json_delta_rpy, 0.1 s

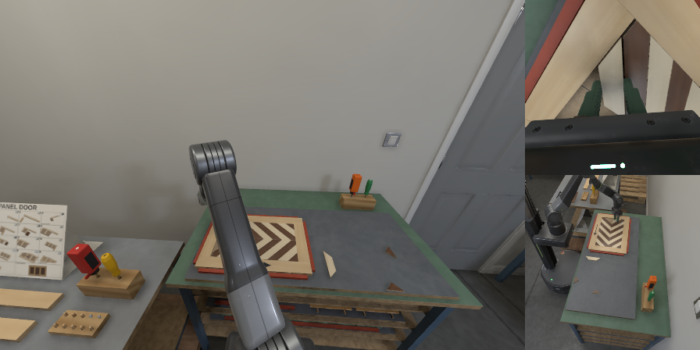R 567 239 849, 0 0 -100, 71 -70 0, 30. Base. Camera -77 8 1517, 88 6 -47, 7 -100 0

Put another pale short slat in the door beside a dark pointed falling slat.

{"arm": {"position": {"x": 0.5, "y": -0.2, "z": 0.0}, "grip": 0.00}}
